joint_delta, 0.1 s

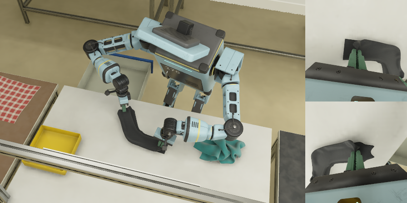R joints 93 59 -79 131 -109 83 -63, 398 -217 870, 12 12 -99, -71 -68 -17, 3. L joints 97 32 -80 101 78 -82 75, 497 87 865, 3 -21 -98, 14 -97 21, 4. Torso joints 415. Base. Camera 1327 488 2446, -54 -29 -79, -50 87 1

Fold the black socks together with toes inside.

R481492486521473505530503 L479525493542482511513502 B500500500
